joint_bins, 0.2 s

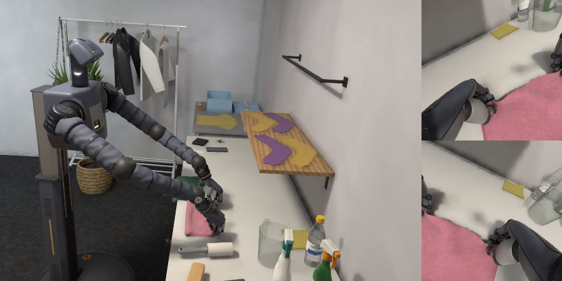R joints 65 19 -92 41 86 -33 20, 694 -142 128, -15 24 -96, 99 12 -12, 0, tips 16 44 122, 21 57 126, 4 55 125, -12 56 120, -27 53 109. L joints 52 12 -67 53 37 -49 57, 669 52 127, -9 -27 -96, -98 -12 13, 0, tips 18 -47 121, 21 -58 126, 4 -54 124, -12 -56 120, -27 -53 108. Torso joints 768. Base. Camera 787 -1481 1042, -9 93 -35, 99 12 6

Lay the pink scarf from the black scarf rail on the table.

128 127 129 126 129 128 126 0 126 110 136 128 139 132 128 135 130 128 131 129 128 133 128 128 128 128 127 128 128 127 1 126 146 135 129 117 132 128 121 131 128 125 129 128 123 128 128 128 128 128
